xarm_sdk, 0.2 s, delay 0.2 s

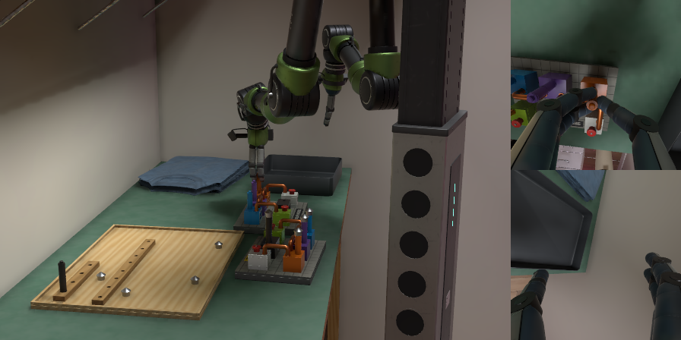R 319 -512 1094, 48 -57 -67, 43 -51 74, 126, tips 0 -75 146, 12 74 147, -12 74 147. L 396 -207 923, -3 5 -100, 25 -97 -5, 1, tips 0 9 144, 12 -8 146, -12 -10 146. Base. Camera -454 1718 1481, 39 -88 -25, -91 -41 0
right.set_servo_cartesian([319.0, -511.9, 1094.4, 132.0, -0.2, 40.1])
right.set_gripper_position(850)
right.move_thumb(0.0, -74.9, 145.6)
right.move_index(11.5, 73.7, 146.7)
right.move_middle(-11.5, 73.7, 146.7)
left.set_servo_cartesian([395.8, -206.9, 923.4, -176.9, 0.8, 14.7])
left.set_gripper_position(5)
left.move_thumb(0.0, 8.8, 144.2)
left.move_index(11.5, -7.8, 146.1)
left.move_middle(-11.5, -10.5, 145.6)
base.move(0.0, 0.0, 0.0)

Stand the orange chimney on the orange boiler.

right.set_servo_cartesian([319.8, -512.4, 1094.3, 132.1, -0.2, 40.1])
right.move_thumb(0.0, -74.8, 145.6)
right.move_index(11.5, 73.6, 146.8)
right.move_middle(-11.5, 73.6, 146.8)
left.set_servo_cartesian([393.3, -204.3, 927.7, -176.5, 0.9, 14.7])
left.set_gripper_position(0)
left.move_thumb(0.0, 2.1, 141.7)
left.move_index(11.5, -4.3, 145.1)
left.move_middle(-11.5, -2.1, 142.8)
